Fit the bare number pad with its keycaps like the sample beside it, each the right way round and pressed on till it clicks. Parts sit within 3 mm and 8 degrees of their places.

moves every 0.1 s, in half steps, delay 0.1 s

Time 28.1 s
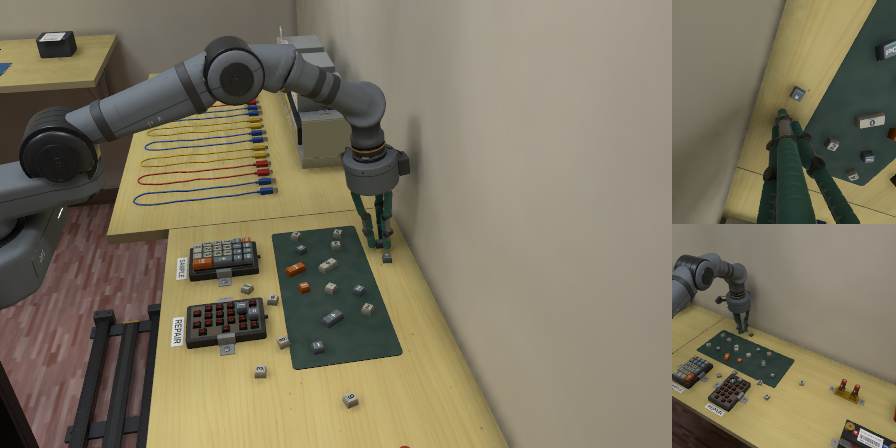C533 R523669495513599506474509404021e461574473

R500482500500500500496
R498466497500502500500
R483456487498512501500
R464456473499526503500
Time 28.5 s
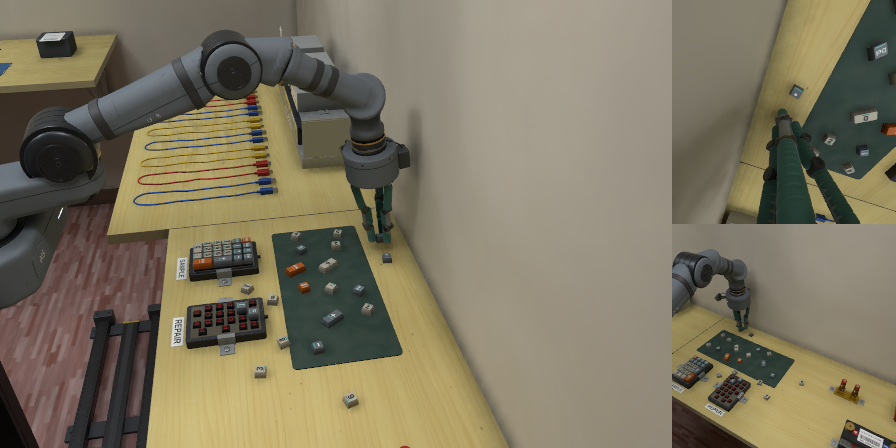C533 R522663494513599505470509405020e459569472

R440470453500544504500
R417490436500560507500
R407500428500566507500
R407500428499566506500e446452489
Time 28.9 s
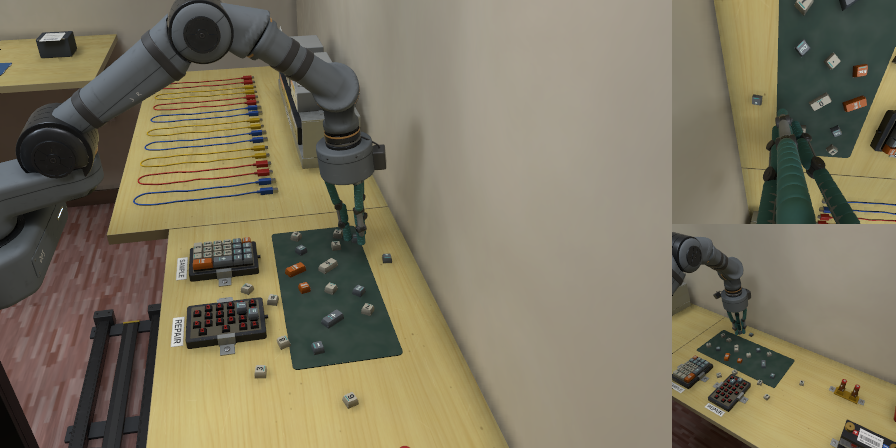C533 R506659481512599501434509425020e449553469

R407500428498566504500
R407502428496568505500
R407502428496568505500
R410502429497568502500
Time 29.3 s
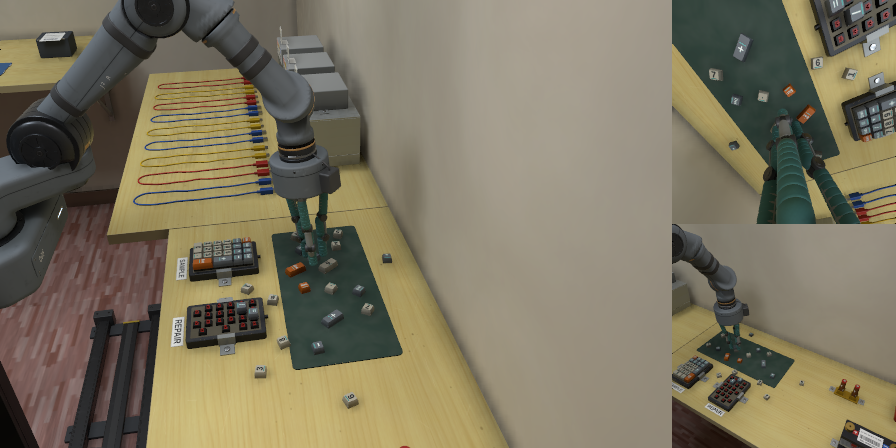C533 R486659465509600495406507467020e437544465

R410502429496566500500
R410500429496566500500
R419500435496560500500
R431502447496550500500
